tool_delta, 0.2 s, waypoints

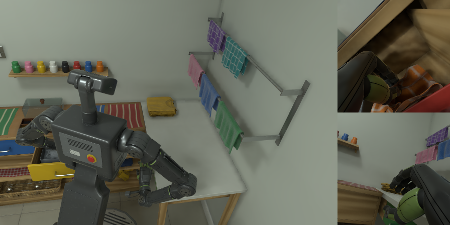R -68 1184 991, -32 39 86, 18 -87 47, 37, tips 15 21 124, 21 73 125, 4 73 125, -13 73 122, -28 75 109. L -502 1339 1272, -5 94 34, 13 34 -93, 1, tips 14 -35 125, 19 -51 126, 4 -50 125, -13 -48 122, -28 -49 109. Base. Camera 1383, 6 60 79, 100 -10 0

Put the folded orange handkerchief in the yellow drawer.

R500500500500500500499t500500500i500500500m500501500r500501500l500501500 L500498505500499500499t503477491i500515494m500506497r500501500l500500500 B500500500
